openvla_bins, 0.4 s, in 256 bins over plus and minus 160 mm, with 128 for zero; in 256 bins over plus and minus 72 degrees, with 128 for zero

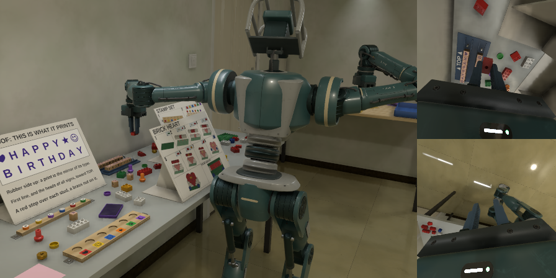R 646 -153 1676, -3 96 28, 6 28 -96, 31. L -348 -39 1868, -1 97 24, 91 11 -41, 19. Base. Camera 633, 2 -96 -27

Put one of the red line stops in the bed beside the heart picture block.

128 128 128 128 128 128 72 88 180 159 129 132 130 23 128 128 128
